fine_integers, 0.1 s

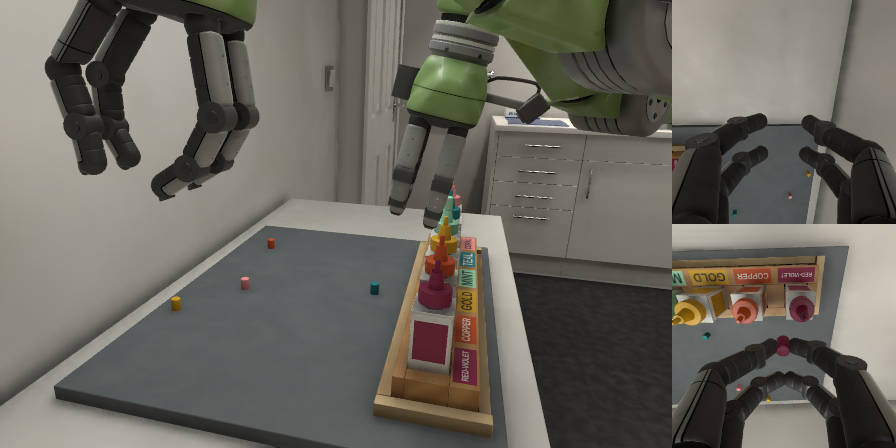R 439 164 219, 20 1 -98, 1 100 1, 8, tips 18 -12 146, 18 11 146, -18 6 144, -18 -6 144. L 596 384 296, 23 8 -97, 97 4 24, 33, tips 18 24 147, 18 -24 147, -18 -24 146, -18 24 147. Base. Camera 403 652 355, 23 -92 -31, -97 -25 2
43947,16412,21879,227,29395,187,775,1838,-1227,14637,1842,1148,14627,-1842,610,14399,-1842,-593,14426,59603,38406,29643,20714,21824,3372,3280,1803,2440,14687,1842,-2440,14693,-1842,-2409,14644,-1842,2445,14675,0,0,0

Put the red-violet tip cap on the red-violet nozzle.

42997,18907,20927,200,29401,318,0,1838,-390,14269,1842,-96,14091,-1842,-74,14096,-1842,111,14120,59610,38381,29642,20717,21825,3370,3343,1807,2438,14691,1842,-2538,14687,-1842,-2415,14604,-1842,2435,14681,4,-2,-1
